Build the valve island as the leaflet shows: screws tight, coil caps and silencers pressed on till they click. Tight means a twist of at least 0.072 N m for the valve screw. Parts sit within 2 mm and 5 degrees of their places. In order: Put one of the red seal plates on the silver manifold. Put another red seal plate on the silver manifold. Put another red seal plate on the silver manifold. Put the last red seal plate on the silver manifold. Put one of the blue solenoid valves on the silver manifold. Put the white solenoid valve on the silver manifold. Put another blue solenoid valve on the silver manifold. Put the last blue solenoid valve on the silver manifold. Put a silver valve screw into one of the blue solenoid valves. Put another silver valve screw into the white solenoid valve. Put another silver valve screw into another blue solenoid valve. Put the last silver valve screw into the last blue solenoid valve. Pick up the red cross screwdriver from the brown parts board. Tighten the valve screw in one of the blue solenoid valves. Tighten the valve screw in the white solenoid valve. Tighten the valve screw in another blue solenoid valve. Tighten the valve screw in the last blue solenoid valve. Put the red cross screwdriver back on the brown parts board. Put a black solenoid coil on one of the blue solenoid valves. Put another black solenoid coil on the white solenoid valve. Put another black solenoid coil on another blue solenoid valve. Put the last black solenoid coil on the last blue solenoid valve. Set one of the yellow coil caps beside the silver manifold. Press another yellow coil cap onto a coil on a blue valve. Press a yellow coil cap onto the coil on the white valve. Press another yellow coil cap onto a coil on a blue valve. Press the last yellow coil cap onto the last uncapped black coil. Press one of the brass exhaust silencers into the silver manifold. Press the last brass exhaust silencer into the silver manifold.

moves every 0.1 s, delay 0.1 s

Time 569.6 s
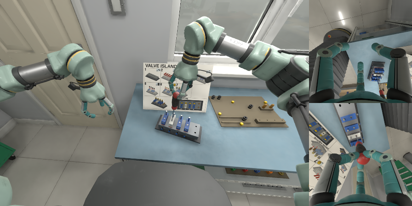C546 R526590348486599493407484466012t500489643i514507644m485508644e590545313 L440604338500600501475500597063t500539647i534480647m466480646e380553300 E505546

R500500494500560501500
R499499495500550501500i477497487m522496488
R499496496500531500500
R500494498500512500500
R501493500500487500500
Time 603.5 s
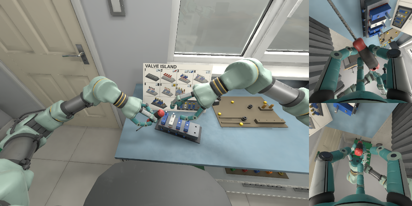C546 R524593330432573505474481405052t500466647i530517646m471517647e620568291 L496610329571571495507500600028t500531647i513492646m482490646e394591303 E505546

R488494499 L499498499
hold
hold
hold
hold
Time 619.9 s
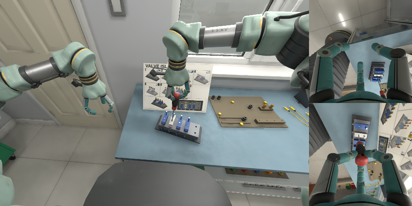C546 R522591348510599504571490570020t500484645i515510645m483511646e578521311 L439604342500600500480500598062t500539647i534481646m466480646e382554302 E505546

R501500501500538500500
R501500501500538501500
R501500500500538501500t500504499i486499495m519491489
R502500500500538500500i484501494m519488487
R501499498500500500500t500510495i486495493m513487492
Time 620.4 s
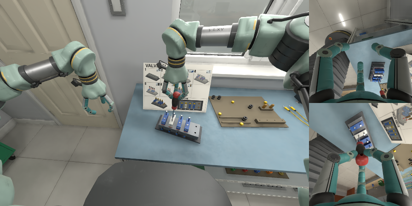C546 R522591349510600498598491518021t500483646i518506645m485515646e576523312 L439604342500600500480500598062t500539647i534481646m466480646e382554302 E505546

Rm512486492
R500498498i485498494m512485492
Rm513487492
Ri487498494m514488492
hold
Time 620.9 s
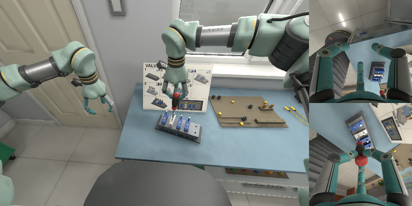C546 R522591349510599498597490524020t500484645i516506645m483513646e576523312 L439604342500600500480500598062t500539647i534481646m466480646e382554302 E505546

R501498499501498501500t500509496i489498495m514489492
R501498498501494501500
R501496498501493501500
R501494498
Rt500508496i489499496m514490493
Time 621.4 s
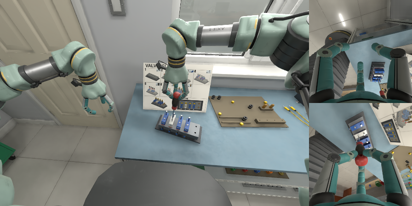C546 R522591349510600499595491529020t500484645i516506645m483513646e576523312 L439604342500600500480500598062t500539647i534481646m466480646e382554302 E505546

hold
R501498499
Rt500506497i491498496m514491493
hold
R501499498500499500500
R500499498500494500500t499505497m515491492
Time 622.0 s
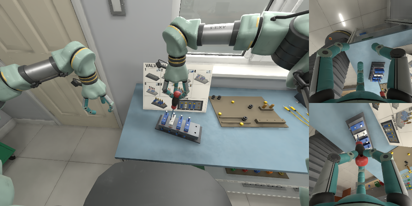C546 R522590349509600500595491530020t500485645i516507645m483514646e577522312 L439604342500600500480500598062t500539647i534481646m466480646e382554302 E505546

R500499498500486500500
R501498498500484500500
Rt499507497i489497495m518490490
R502498498500496500500t499509496i487497493m519489489
Rt499509496i486496493m520489489
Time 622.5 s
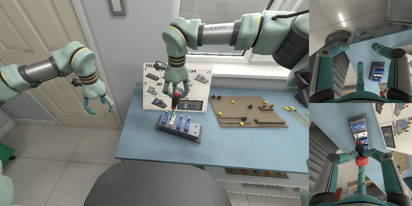C546 R522590349510600501589491545020t500484645i516506645m483514646e577521312 L439604342500600500480500598062t500539647i534481646m466480646e382554302 E505546

Rt499509496
Rt499508496
hold
hold
R500499499501500498500
R500499499502500495500t499508497i486497494m520489489
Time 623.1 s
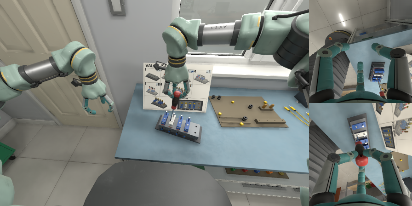C546 R522590349510600501589491545020t500485644i516506645m484514646e577521311 L439604342500600500480500598062t500539647i534481646m466480646e382554302 E505546

R500499499502500495500
hold
Rt499507497i486498493m518490490
Rt499505498i487498494m517490491
Rt499504498i489499495m516491491
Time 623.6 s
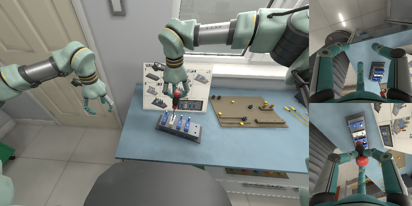C546 R522590349515599503588486545020t500485645i517506645m484515646e574520312 L439604342500600500480500598062t500539647i534481646m466480646e382554302 E505546

Rt499503499m515491492
Rt499503498i490500495m514492492
Rt499503498i490500496
Rt499503498
Rt499507497i487498494m519489488
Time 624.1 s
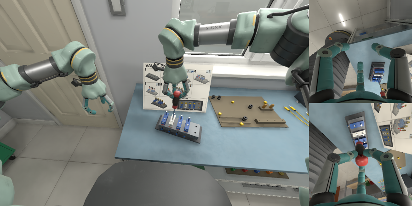C546 R522590349514599503588486545021t500484645i517506645m484514646e574520312 L439604342500600500480500598062t500539647i534481646m466480646e382554302 E505546

Rt499509496i484497492m522488487
R501499497500500501500t499510496i483496492m523488486
R501499497500500502500t500512494i483494491m517485489
Rt500511494
Rt500510495i484494492m516485490
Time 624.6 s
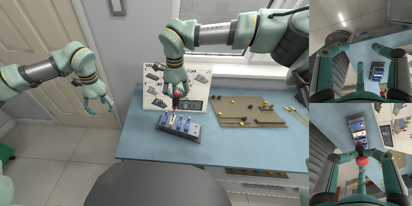C546 R522590348513599503588487545020t500485645i517506645m484515646e575520312 L439604342500600500480500598062t500539647i534481646m466480646e382554302 E505546

Ri485495492m517486490
hold
Rt500509495i487495493m517487490
Rm517488490
hold
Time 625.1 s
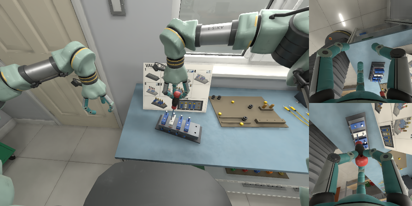C546 R522590348513599503588487545020t500485645i516506645m483513646e575520312 L439604342500600500480500598062t500539647i534481646m466480646e382554302 E505546

hold
R501498499499500498500t500510495i486494492m518487489
R501498500499500497500
R501498500499500497500t500511495i485493492m519487489
hold
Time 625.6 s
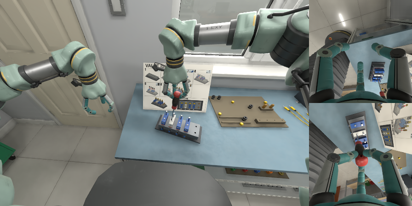C546 R522590348515599502588486545020t500485644i516506645m483513646e574520312 L439604342500600500480500598062t500539647i534481646m466480646e382554302 E505546

hold
Ri486494492
hold
Rt500510496m518488490
hold
Rt500509495i487495493m517488490
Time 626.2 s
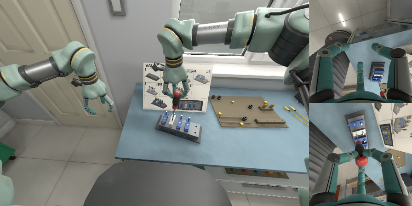C546 R522590349516599502588485545020t500485645i516506645m483513646e573520312 L439604342500600500480500598062t500539647i534481646m466480646e382554302 E505546

Rt500509496i488495494m516489491
Rt500508496i489496494m515489491
R500498497502500501500
R500498496503500501500
R500498497
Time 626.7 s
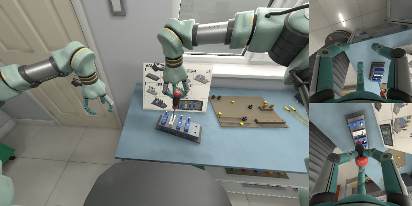C546 R522590349516599502588485545020t500485645i516506645m483514646e573520312 L439604342500600500480500598062t500539647i534481646m466480646e382554302 E505546

R500498498
hold
hold
hold
hold
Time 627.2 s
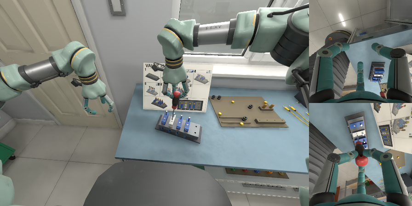C546 R522590348515599504588485545020t500485645i516506645m483514646e574519312 L439604342500600500480500598062t500539647i534481646m466480646e382554302 E505546

hold
R502499498
R502502499
R502505499
R501504499500502501500
R501501499500503501500
Ri489494494m516490491
hold
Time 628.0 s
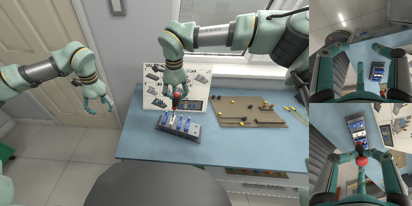C546 R522591348515599504589485543020t500485645i516506645m483514646e574521312 L439604342500600500480500598062t500539647i534481646m466480646e382554302 E505546

hold
R501500499501511500500
R502500500501524500500
R502500501500537500500
R503499501500545500500
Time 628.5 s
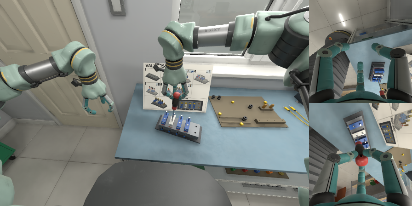C546 R522591349515599503592485536020t500485645i516505645m484514646e574521312 L439604342500600500480500598062t500539647i534481646m466480646e382554302 E505546

R503499501500549500500
R504499501500550500500t500508496i485498493m513486491
R505499500500550500500
R505499500500549500500t500505498i487503495m511483492
R504499499500539500500
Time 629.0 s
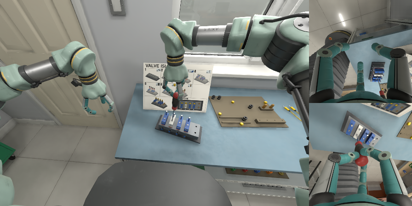C546 R523591349512599491590485460017t500489642i516497642m487519646e573524313 L439604342500600500480500598062t500539647i534481646m466480646e382554302 E505546

R500499498500488500500
Ri491505498m507483494
Rt500506498i490504498m509482493
hold
hold
